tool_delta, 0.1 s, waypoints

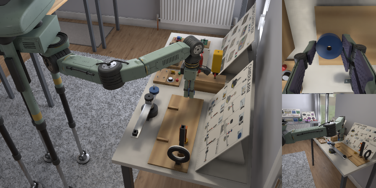R 185 898 1037, 1 100 0, -31 0 -95, 46. Base. Camera 975, -3 66 75, 100 5 0

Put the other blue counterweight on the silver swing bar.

R454506467500499500488 B500500500
